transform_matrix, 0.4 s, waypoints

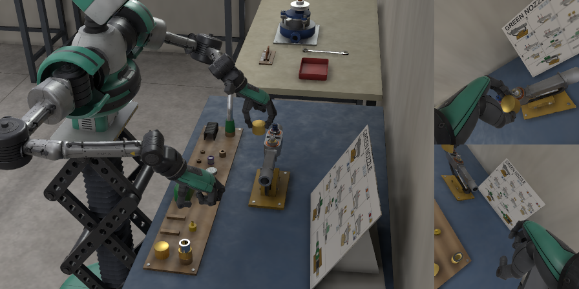R 412 -409 1045, 0 -1 -100, 90 43 0, 27, tips 16 17 107, 16 76 107, 6 44 74, -10 40 66, -21 39 60. L 482 69 1013, 2 1 -100, -97 -22 -3, 34, tips 15 -22 124, 24 -71 126, 6 -71 125, -10 -43 56, -22 -42 50. Base. Camera 731 -1568 1969, -19 83 -53, 98 21 -3
right matrix: -0.433 0.902 -0.001 0.412 0.902 0.433 -0.005 -0.409 -0.005 -0.003 -1.000 1.045; gripper: 0.027; thumb: 0.016 0.017 0.107; index: 0.016 0.076 0.107; middle: 0.006 0.044 0.074; ring: -0.010 0.040 0.066; little: -0.021 0.039 0.060
left matrix: 0.223 -0.974 0.024 0.482 -0.975 -0.223 0.006 0.069 -0.001 -0.025 -1.000 1.013; gripper: 0.034; thumb: 0.015 -0.022 0.124; index: 0.024 -0.071 0.126; middle: 0.006 -0.071 0.125; ring: -0.010 -0.043 0.056; little: -0.022 -0.042 0.050
base: 0.000 0.000 0.000

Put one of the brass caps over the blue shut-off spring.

right matrix: -0.433 0.902 -0.001 0.412 0.902 0.433 -0.005 -0.409 -0.004 -0.003 -1.000 1.044; thumb: 0.016 0.018 0.107; ring: -0.010 0.041 0.066
left matrix: 0.465 -0.885 0.028 0.515 -0.885 -0.465 0.012 0.116 0.002 -0.030 -1.000 1.026; gripper: 0.020; thumb: 0.017 -0.039 0.120; index: 0.022 -0.061 0.124; middle: 0.006 -0.064 0.123; ring: -0.010 -0.044 0.055
